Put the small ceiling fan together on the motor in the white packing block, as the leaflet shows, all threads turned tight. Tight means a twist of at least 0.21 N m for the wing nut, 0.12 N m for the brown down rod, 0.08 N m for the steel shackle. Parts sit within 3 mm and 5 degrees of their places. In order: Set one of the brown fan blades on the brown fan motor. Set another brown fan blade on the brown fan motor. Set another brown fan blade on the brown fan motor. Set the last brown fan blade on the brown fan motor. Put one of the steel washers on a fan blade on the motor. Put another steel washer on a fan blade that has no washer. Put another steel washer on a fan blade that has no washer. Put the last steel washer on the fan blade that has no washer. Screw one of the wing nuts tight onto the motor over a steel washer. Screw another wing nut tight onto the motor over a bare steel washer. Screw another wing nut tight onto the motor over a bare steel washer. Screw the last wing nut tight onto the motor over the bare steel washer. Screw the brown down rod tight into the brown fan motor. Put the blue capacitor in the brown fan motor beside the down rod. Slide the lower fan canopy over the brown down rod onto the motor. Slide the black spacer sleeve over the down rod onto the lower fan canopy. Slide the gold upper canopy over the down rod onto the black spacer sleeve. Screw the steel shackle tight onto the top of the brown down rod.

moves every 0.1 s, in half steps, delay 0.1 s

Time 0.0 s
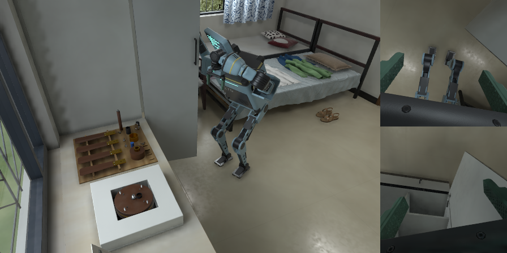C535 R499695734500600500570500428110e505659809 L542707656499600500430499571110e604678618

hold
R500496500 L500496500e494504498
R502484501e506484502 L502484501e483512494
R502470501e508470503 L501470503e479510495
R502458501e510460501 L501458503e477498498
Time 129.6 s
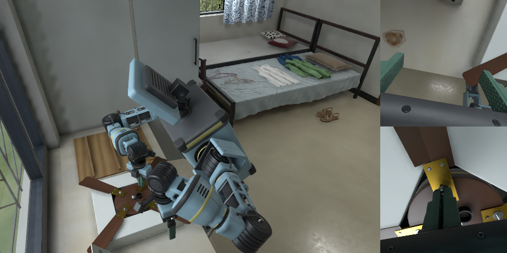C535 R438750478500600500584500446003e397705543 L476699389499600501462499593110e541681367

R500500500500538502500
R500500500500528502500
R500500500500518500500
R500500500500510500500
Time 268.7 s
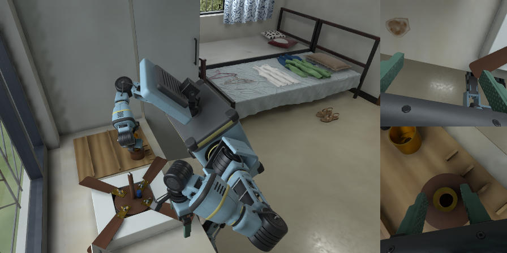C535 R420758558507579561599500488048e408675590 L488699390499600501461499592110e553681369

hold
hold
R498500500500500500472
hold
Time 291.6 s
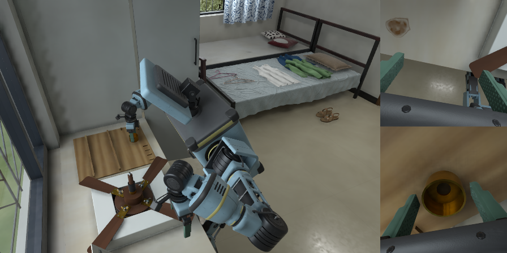C535 R408767596500600500500500600074e464697647 L488699390499600501461499592110e553681369

hold
R500500500
R500500500500500500471
hold
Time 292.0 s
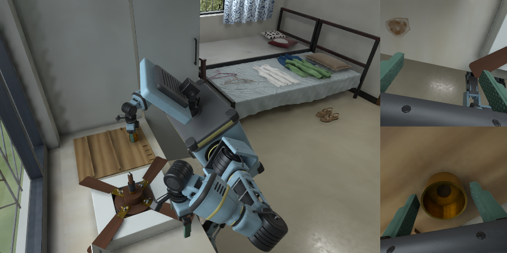C535 R408768596500600500500500600074e463697647 L488699390499600501461499592110e553681369

hold
hold
hold
hold
R501488492
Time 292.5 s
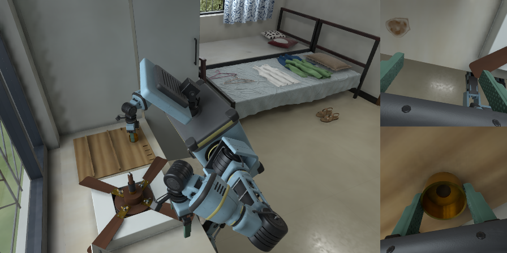C535 R408768596500600500500500600057e463697647 L488699390499600501461499592110e553681369

R503474480500498500500
R509458455
R513448427500498500500
R517442403
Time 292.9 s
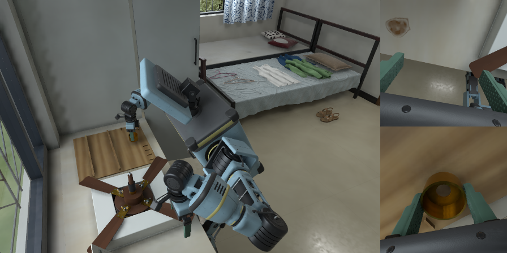C535 R409761589500600500499500600057e461696646 L488699391499600501461499592110e553681369

R517442389500498500500
R516444385
R516444385500498498500e397442434 Le500500502
R518444385e401432420
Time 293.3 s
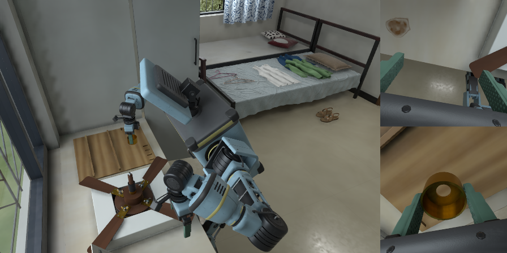C535 R413749564500600500498500600057e443689638 L488699390499600500461499592110e553681369

R520442386500498500500e411430409
R524444384e420436401
R524444386e433436395
R522444386498498500500e446436389
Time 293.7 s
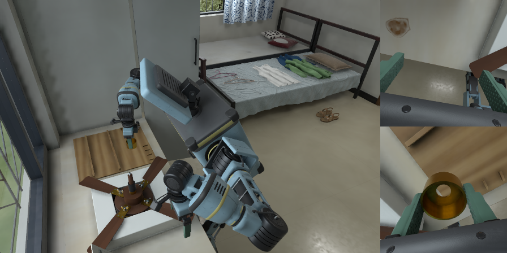C535 R418736539500600501496499600057e423674618 L488699390499600500461499592110e553680369

R520444386e459440386
R520444384e470446382
R520444384500498500500e480450380
R520444384e490456381
